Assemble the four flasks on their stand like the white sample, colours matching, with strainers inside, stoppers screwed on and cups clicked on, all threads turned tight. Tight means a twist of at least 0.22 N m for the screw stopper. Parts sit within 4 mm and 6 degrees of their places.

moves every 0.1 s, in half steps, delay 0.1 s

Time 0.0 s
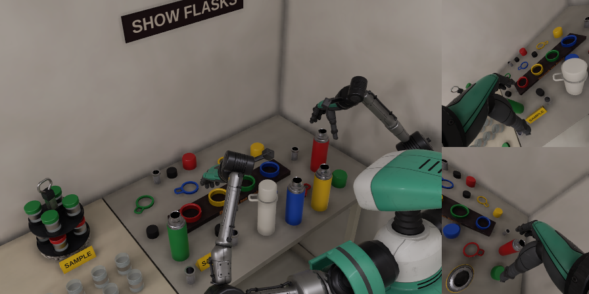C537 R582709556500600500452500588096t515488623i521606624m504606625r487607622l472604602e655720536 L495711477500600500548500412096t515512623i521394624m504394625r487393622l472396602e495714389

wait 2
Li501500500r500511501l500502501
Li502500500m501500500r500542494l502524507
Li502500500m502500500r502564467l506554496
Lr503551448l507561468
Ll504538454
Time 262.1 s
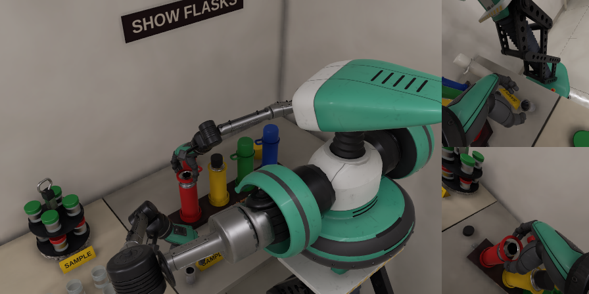C537 R464726518500600501425499566061t515510625i524585626m506586625r489543556l478541551e563672532 L468754451500600499401500484054t515487624i524419626m506419625r490460566l478461559e454670377

R500528500
R500518500
R501510498
R502506501
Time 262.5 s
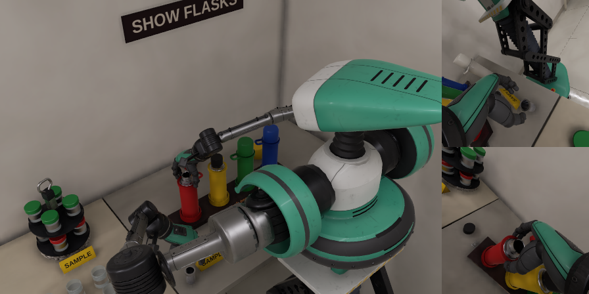C537 R464731518499600501425499566061t515509625i524585626m506586625r489543556l478541551e563674532 L468754451500600499401500484054t515487624i524419626m506419625r490460566l478461559e454670377

hold
hold
R500504500
Rt500509499i500495500m501496500 L499502502
Rt500503500i500498500m500499500 L499510502
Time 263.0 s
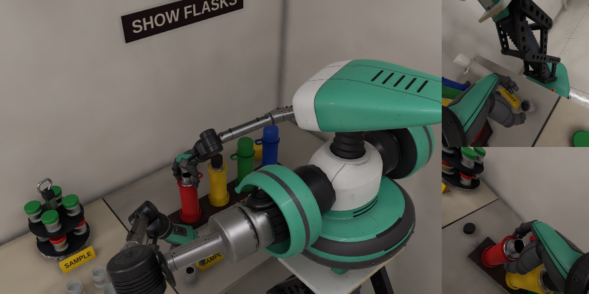C537 R464731518499600501425499566061t515509625i524585626m506586625r489543556l478541551e563674532 L468754451500600499401500484054t515487624i524419626m506419625r490460566l478461559e454670377

Rt500499500i500501500m500501500 L499520502t500498500i500503500m500503500
Rt500499500i500502500m500501500 L499532502t500496500i500502500m500502500r500500499
Rt500498500i500502500m500502500 L501540502501502498500t500498500i500502500r500500499
Rt500498500i500503500m500503500 L501538502t500497500i500502500m500501500
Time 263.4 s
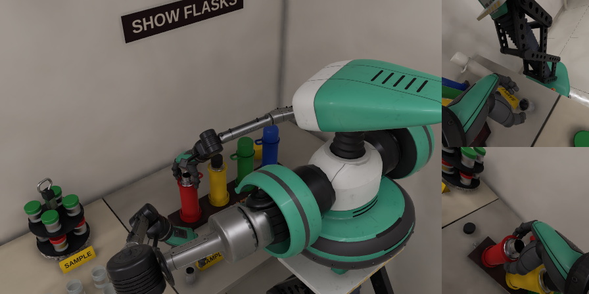C537 R464732518499600501425499566064t515508624i524587626m506587625r489543556l478541551e563674532 L468758451500600499401500484050t515486624i524420626m506421625r490460566l478461559e453671379

Rt500494500i500506500m500506500r500499501l500499501 L500530500i500503500m500503500r500500501
Rt500490500i500510500m500509500r500499504l500499504 L500520500t500496500i500505500m500505500r500500501
Ri500507500l500499503 L500510500t500496500i500506500m500505500
Rr500499507l501499506 L501504498t500496500i500506500m500505500
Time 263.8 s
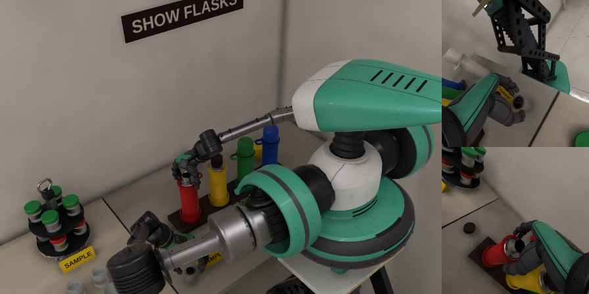C537 R464732518500600501425499566076t515502625i524593626m506593625r490542558l478541552e563674532 L468764452501600499401501485045t515483624i524423626m506423625r490460566l478461559e452674381

Rl501499504 Lt500496500i500506500m500505500
Rr500499505l501499504 Lt500496500i500506500m500505500
Rr500500502 Lt500496500i500506500m500505500
Ri500501500 Lt500496500i500506500m500505500
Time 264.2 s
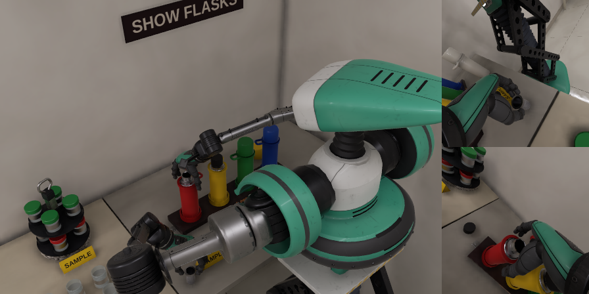C537 R464732518500600501425499566085t515497624i524597626m506597625r490541564l479539558e563674532 L468765451501600499401501485033t515478624i524431626m506430625r490460566l478461559e452674382

Rr500500501 Lt500499500i500507500m500505500
Lt500498500i500502500m500501500
Lt500493499i499503499m500501499r500500498
R500498500 L500498500t501487497i499504498m500502498r500500497l501500497
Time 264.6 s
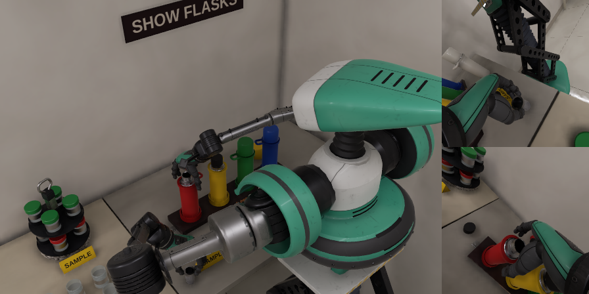C537 R464732518500600501425499566085t515497624i524598626m506597625r490540566l479539559e563674532 L468765451501600499401501485029t515478625i524436626m506433626r490460566l478461559e452674381

R500486500e498488501 L500488500t501487497i499505498m500504498
R502468501e499480504 L499472502t501487497i499508498m500506498r500500497
R503450503500498500500e502474507 L501450502r500500497l501499498
R508438510502496499500e509468511 L502432509r500500497l501499498
